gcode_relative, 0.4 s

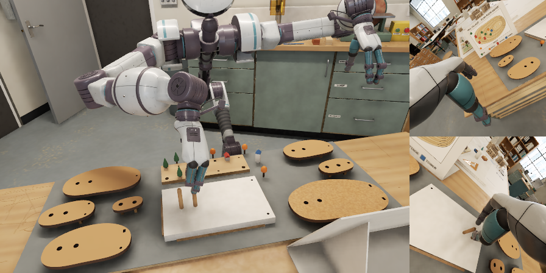R 911 -183 898, -2 -18 -98, 100 1 -2, 9, tips 21 37 153, 23 79 155, 9 54 88. L 605 474 1041, 0 0 -100, -100 0 0, 119, tips 21 14 152, 30 -130 154, 6 -130 154. Base. Camera 1500 -213 1393, -85 10 -51, 15 99 -6

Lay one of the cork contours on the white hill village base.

T1 G91 G1 X-0.2 Y0.0 Z12.0
T1 M100 (middle) -1.0 0.3 3.3
